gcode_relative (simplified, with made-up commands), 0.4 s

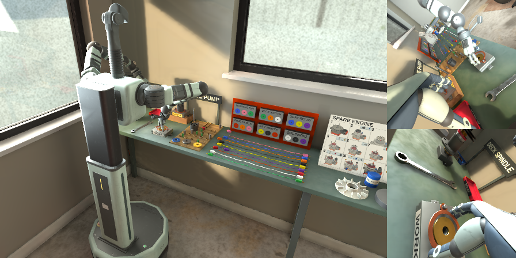R 400 -19 824, -2 1 -100, 71 71 -1, 73, tips 13 -2 105, 20 83 105, 5 84 105, -9 35 51. L 518 207 1013, 0 0 -100, -7 100 0, 81, tips 13 10 103, 18 -89 104, 3 -89 105, -11 -90 102. Base. Camera -927 -934 1638, 79 40 -46, 46 -89 2

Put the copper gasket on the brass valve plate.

T1 G91 G1 X0.1 Y-0.4 Z-1.6 A0.0 B0.0 C0.0 S57.9
T1 M100 (thumb) 0.2 -1.0 0.3
